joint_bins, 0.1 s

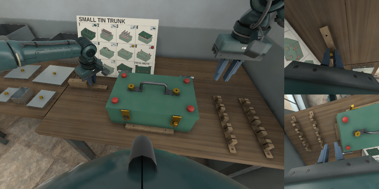R joints 93 56 -75 110 -82 106 -117, 418 -250 1021, 0 0 -100, 14 99 0, 19. L joints 92 33 -109 75 81 -74 97, 584 251 844, 16 21 -97, -79 62 0, 12. Torso joints 354. Base. Head 0 48. Camera 108 0 1280, 67 0 -74, 0 -100 0

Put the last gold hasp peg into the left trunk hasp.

128 128 128 128 128 128 128 44 133 130 131 132 130 121 128 1 128 128 128 128 128 128
